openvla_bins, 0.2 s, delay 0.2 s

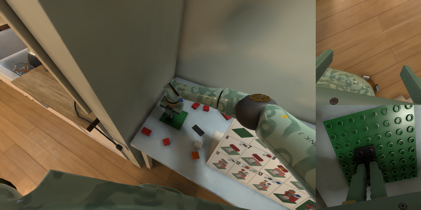R 70 58 692, 1 59 80, 86 40 -31, 8. L -331 619 599, -33 67 67, -40 -74 54, 110. Base. Camera 1361, 0 -59 -81

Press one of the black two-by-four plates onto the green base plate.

128 123 122 128 128 128 20 128 128 128 128 128 128 255 128 128 128
